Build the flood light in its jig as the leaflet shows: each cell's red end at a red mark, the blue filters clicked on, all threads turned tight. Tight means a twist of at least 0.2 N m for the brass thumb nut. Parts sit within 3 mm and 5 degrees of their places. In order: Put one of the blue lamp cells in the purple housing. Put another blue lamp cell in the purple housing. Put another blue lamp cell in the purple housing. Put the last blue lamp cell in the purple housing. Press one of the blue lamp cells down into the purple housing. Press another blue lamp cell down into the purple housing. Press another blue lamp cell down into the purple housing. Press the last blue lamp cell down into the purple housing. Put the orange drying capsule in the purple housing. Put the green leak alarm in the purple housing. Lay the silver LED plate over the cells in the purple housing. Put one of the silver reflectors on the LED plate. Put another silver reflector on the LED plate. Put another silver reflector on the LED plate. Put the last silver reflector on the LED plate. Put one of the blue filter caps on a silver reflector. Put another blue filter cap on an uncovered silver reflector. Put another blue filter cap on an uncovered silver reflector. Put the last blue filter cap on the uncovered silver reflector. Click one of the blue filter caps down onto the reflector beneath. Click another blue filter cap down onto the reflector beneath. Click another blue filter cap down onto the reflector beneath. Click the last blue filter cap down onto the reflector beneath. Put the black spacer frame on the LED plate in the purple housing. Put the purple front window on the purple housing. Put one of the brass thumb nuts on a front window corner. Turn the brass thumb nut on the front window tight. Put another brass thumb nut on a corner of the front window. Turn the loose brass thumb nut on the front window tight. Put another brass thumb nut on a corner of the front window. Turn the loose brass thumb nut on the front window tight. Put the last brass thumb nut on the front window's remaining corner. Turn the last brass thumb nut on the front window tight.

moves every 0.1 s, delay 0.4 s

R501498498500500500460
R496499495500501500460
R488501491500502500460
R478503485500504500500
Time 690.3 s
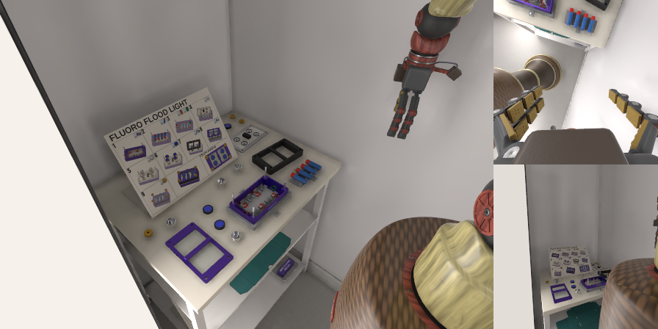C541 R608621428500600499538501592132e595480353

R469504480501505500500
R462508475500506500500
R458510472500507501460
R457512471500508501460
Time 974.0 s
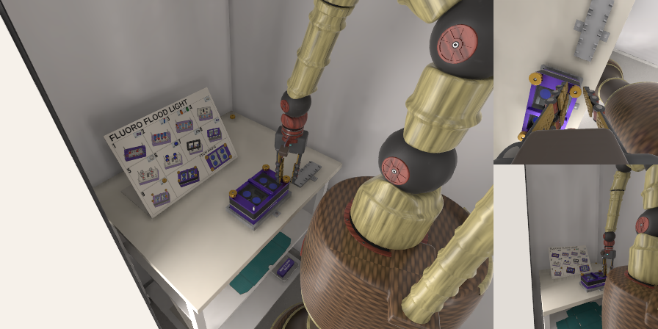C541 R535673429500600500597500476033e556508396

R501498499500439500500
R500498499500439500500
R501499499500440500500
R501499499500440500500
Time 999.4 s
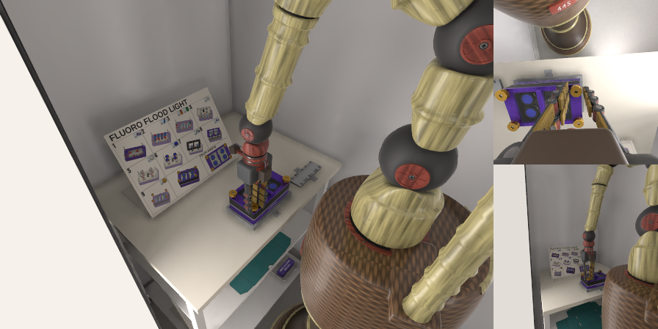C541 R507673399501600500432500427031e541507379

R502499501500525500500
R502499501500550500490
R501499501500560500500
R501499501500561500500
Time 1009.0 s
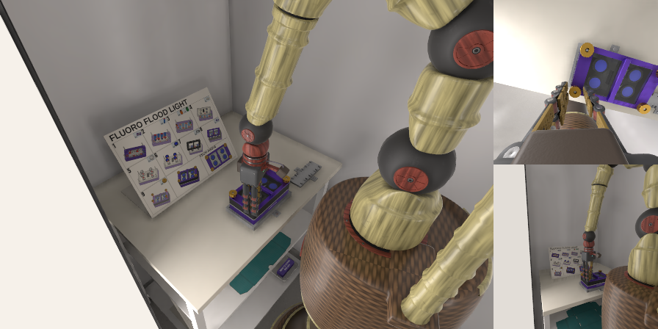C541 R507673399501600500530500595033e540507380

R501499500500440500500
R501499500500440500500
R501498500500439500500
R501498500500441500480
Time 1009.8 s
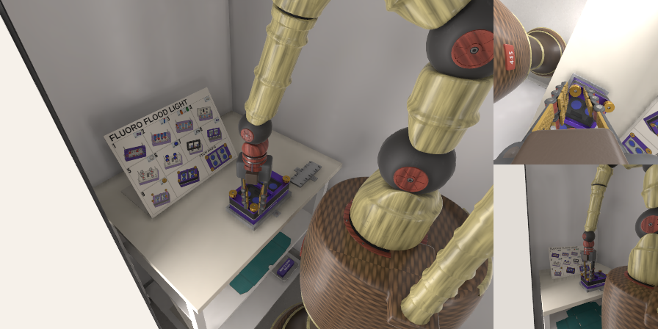C541 R507673399501600500400501509033e540507380

hold
hold
hold
hold
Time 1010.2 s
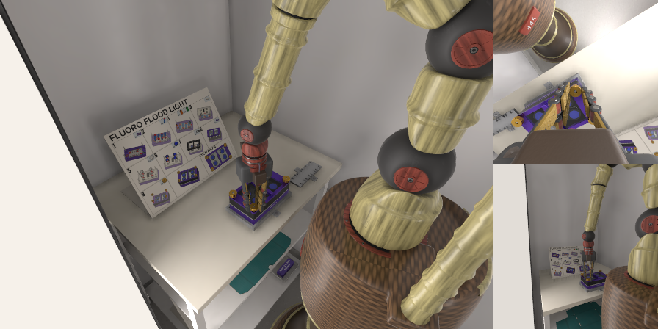C541 R507673398501600500407501464024e540507380

R502499500500525500500
R502499501500549500500
R502499501500559500500
R501499501500560500500
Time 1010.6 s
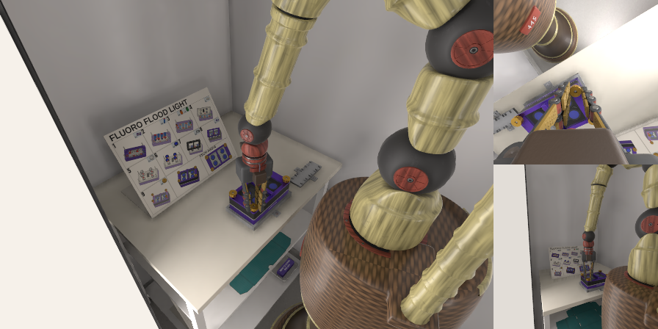C541 R507673398501600500407501464023e540507380

R501499501500561500500
R501499501500561500500
R501499501500560500500
R501499501500560500500
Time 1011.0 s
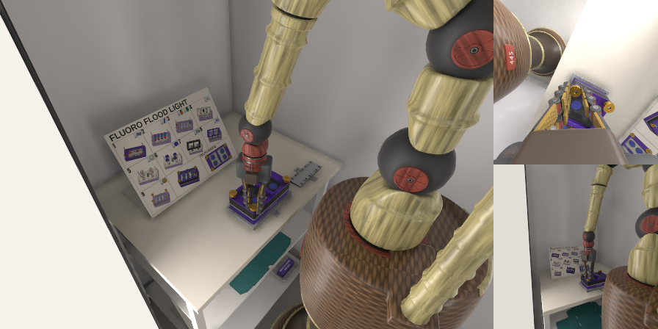C541 R507673399501600500405501530023e540507380

R501499501500560500500
R501499501501560500500
R501499501501560500500
R501499501500560500500
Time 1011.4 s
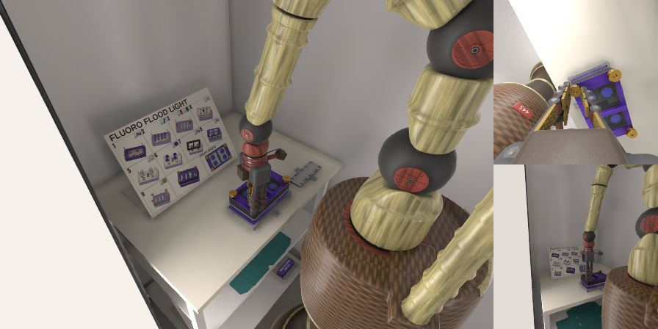C541 R507673398501600499464501593023e540507380

R501498501500561501500
R501498501501561500500
R501498502501560500500
R501498502500560500500
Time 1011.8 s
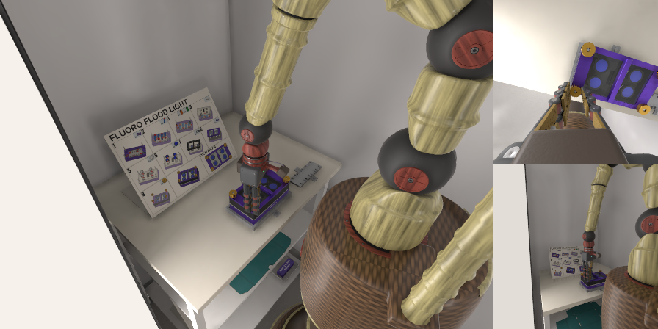C541 R507673398501600500549500587023e540507380

R501498502500560500500
R501498502501560500500
R501498502501560500500
R501498502501560500500
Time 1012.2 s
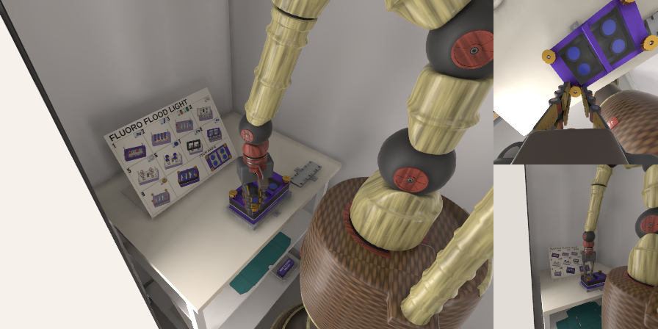C541 R507673398501600499599499517023e540507380

R501498502501556500500
R501498502501551500500
R501498502501545500500
R501498502500539500500
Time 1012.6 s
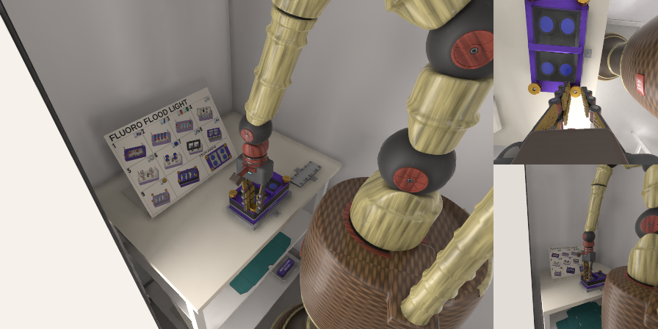C541 R507673398501600499575499434023e540507380

R501498501500524500500
hold
hold
hold
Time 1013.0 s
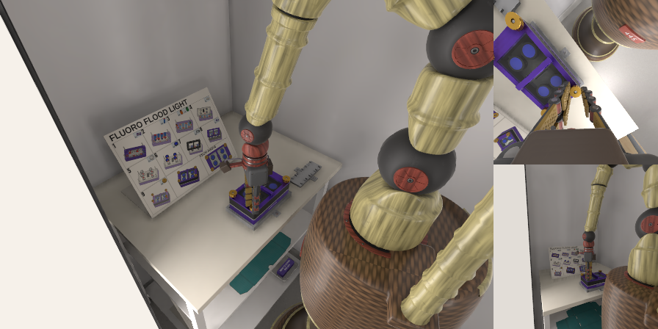C541 R507673398501600499514499401023e540507380

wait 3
R502498501500510500500
R502498501500519500500
R502498501500520500500
R502498501500517500500
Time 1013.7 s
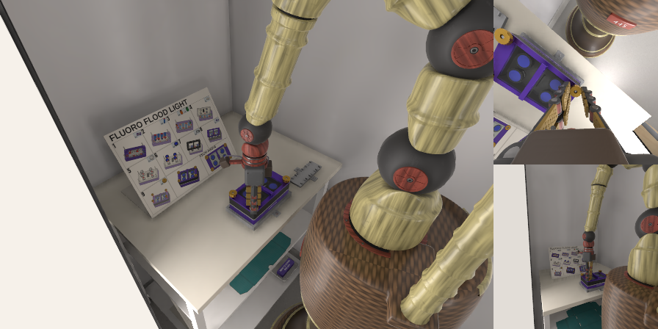C541 R507673398501600499500499400023e540507380

hold
R502498500500505500500
hold
hold
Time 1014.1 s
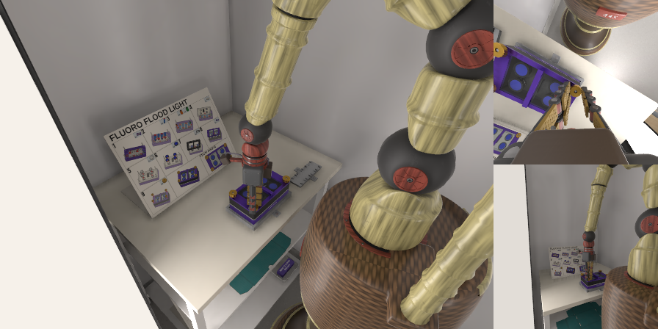C541 R507673398500600499481499402023e540507380

hold
hold
hold
R502498500500501499510
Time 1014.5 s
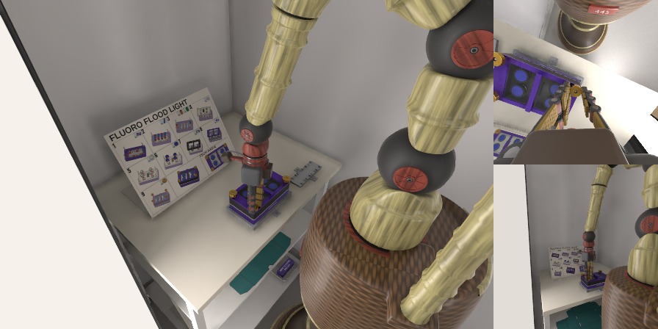C541 R507673398500600499473499404023e540507380

hold
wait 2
R501499501
hold
R501499500500497500500
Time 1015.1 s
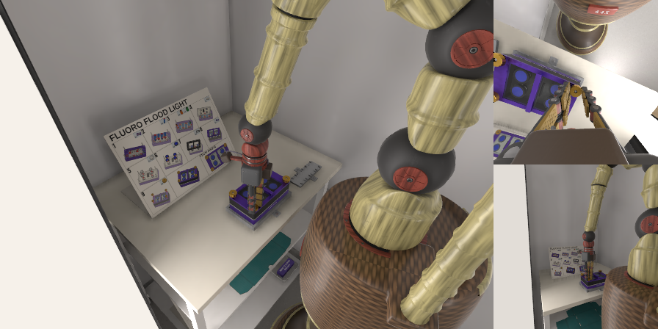C541 R507673398501600499472500404026e540507380

R501498500500491500500
R502498500500480501500
R502498500500466501500
R502499500500456500500
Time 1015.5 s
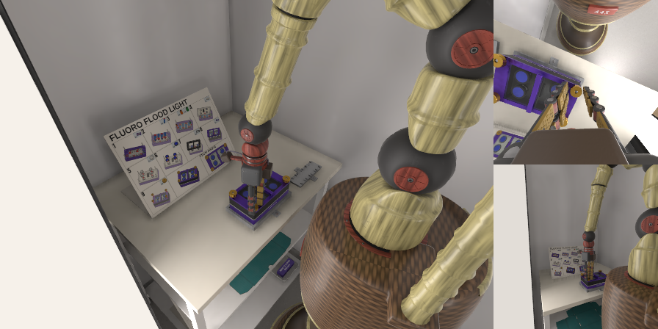C541 R507673399501600499472500404033e540507380

R501499500500453500500
R500499500500456500480
R501498500500462500500
R501498500500477500500
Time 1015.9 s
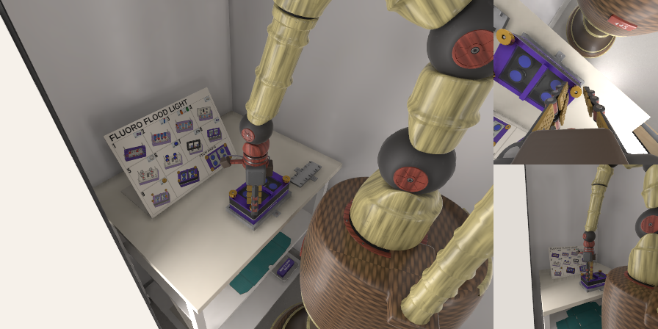C541 R507673398500600500510500400033e540507380

R501499500500497500500
R501499500500519500500
R501499500500537500500
R501499501500544500500
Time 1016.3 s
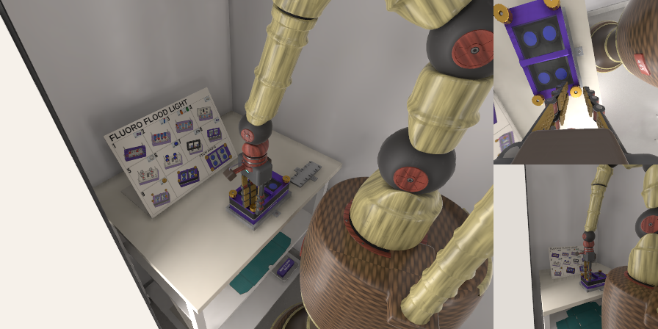C541 R507673398501600500561499420033e540507380

R503499501500543500500
R502499501500532501500
R501499501500516500500
hold
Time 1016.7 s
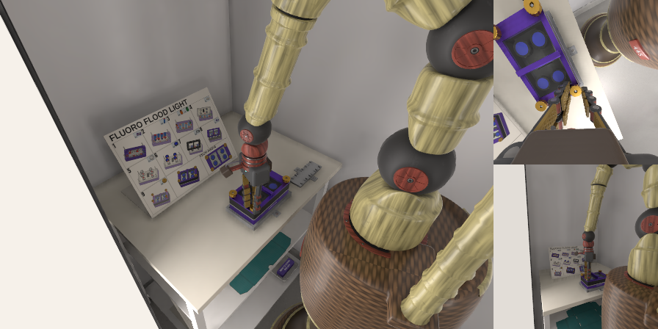C541 R507673398501600500536499407025e540507380

hold
hold
hold
hold
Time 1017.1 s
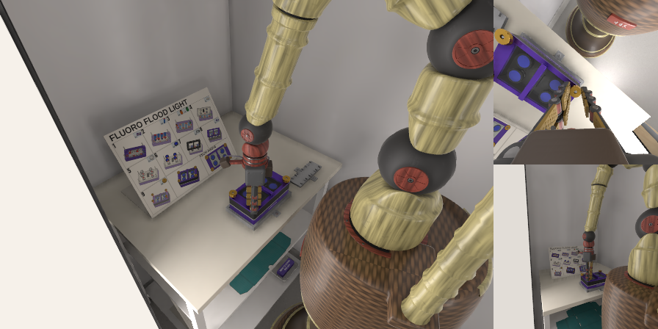C541 R507673398501600499500499400023e540507380

R501499501500510500500
R501499501500519500500
R502499501501520500500
R502499501501516500500
R502498501500510500500
hold
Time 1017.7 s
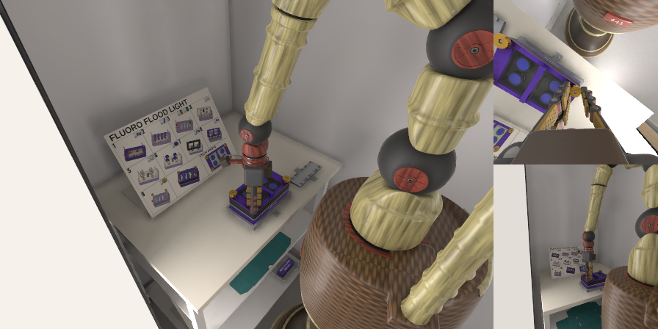C541 R507673398501600499491499400023e540507380

hold
hold
hold
hold
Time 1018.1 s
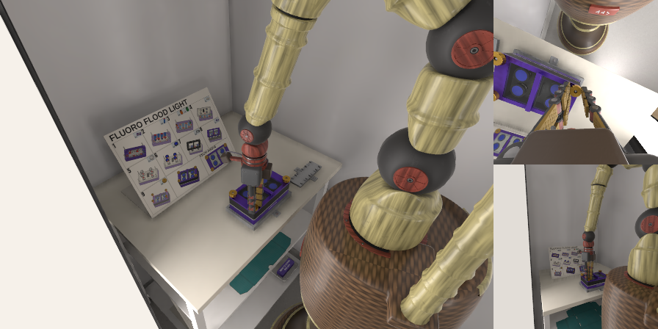C541 R507673398501600500473500404023e540507380

R502498500500501500510
R502497500
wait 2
R502497501
R501496501
R500487500
R501477499500498500527
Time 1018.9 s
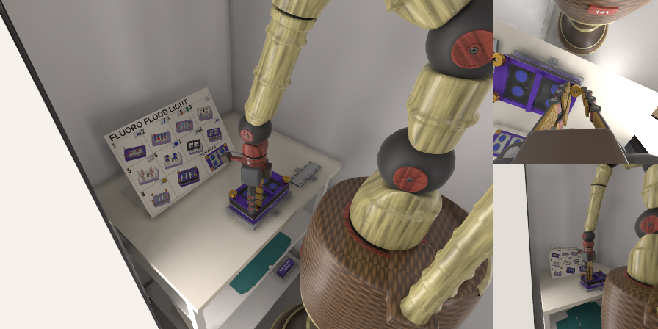C541 R507673398501600500473500404025e540507380

R504466497500488500500
R508459494500476500500
R511458492500463500500
R512461490499455500500
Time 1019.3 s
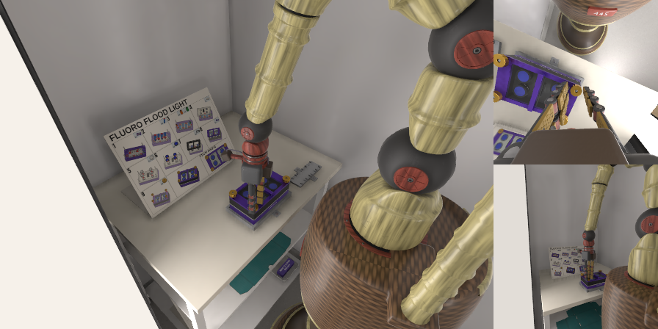C541 R507672398501600500472500404033e542506379

R511467491499457499500
R509472493499463499500
R508478494499470499500
R506482496500477500500
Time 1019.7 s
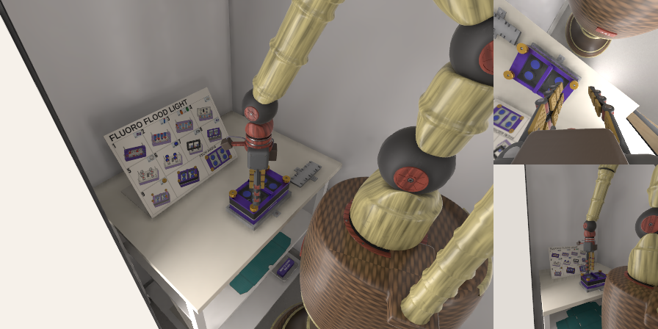C541 R510655396500600500504500400060e556497370

R505488497500485500500
R504492498499491500500
R502496499499495500500
hold
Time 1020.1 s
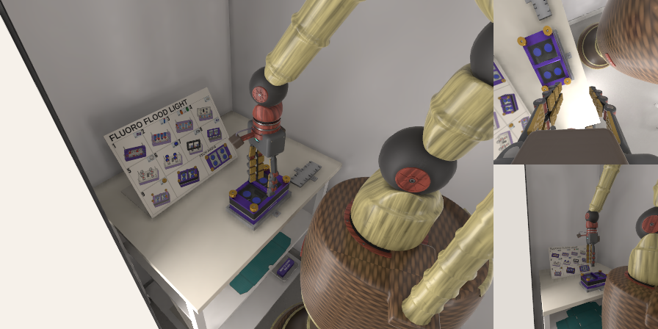C541 R513643393501600500556500417060e569492363

hold
hold
hold
hold
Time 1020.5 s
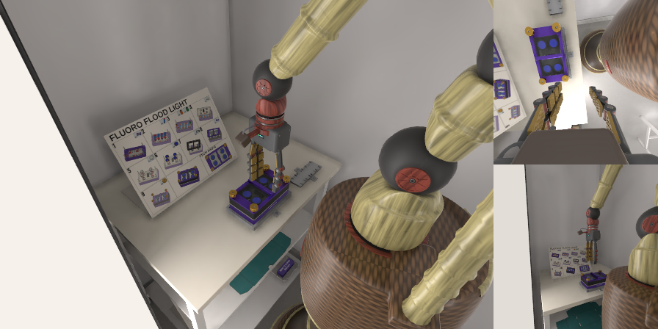C541 R515640392500600500569499428060e573491361

hold
hold
hold
hold
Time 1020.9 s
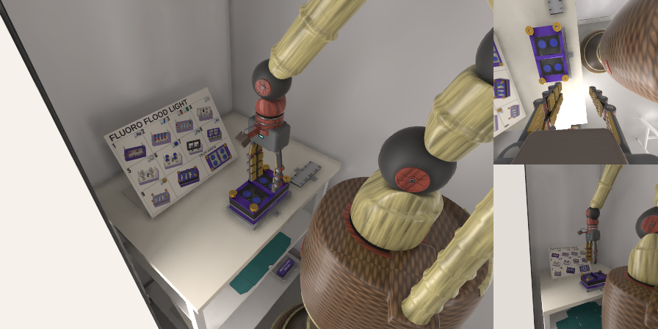C541 R514640392500600499569499428060e573491361

hold
hold
hold
hold
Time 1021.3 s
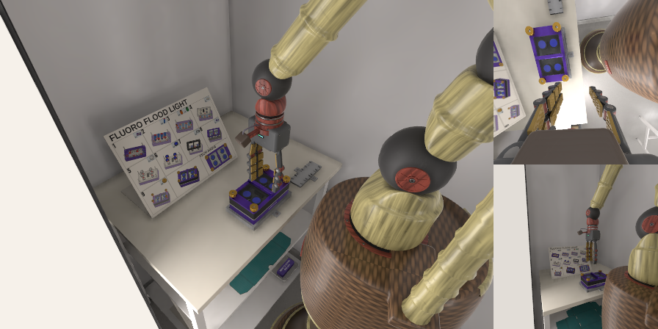C541 R515640392500600499569499428060e573491361

hold
hold
hold
hold
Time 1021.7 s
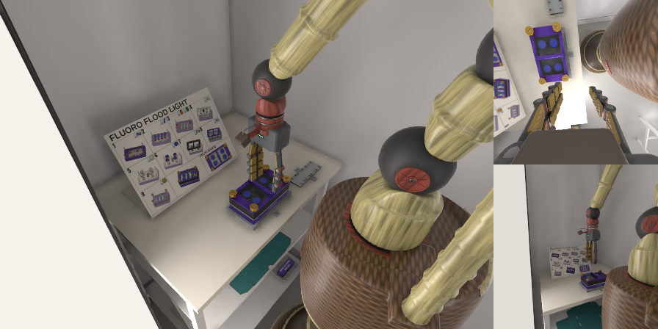C541 R515640392500600499569499428060e573491361

done
